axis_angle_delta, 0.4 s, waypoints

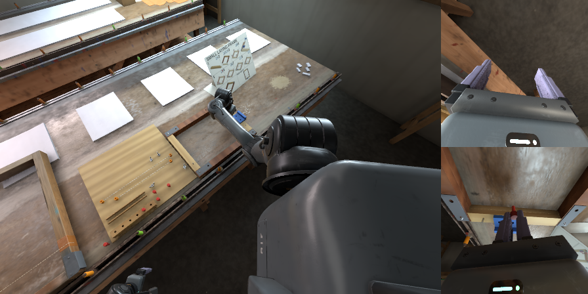R 196 -720 880, -15 -22 -96, 89 -45 -4, 14. L 463 128 783, 0 0 -100, 0 100 0, 94. Base. Head -83 60. Camera 168 -66 1653, 6 -49 -87, -99 -12 0

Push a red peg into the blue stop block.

right position: -4.3 -4.9 0.0; rotation: -0.29 0.06 -0.96 16.4; gripper: 0.7
left position: 0.0 0.0 0.0
base: 0.0 0.0 0.0
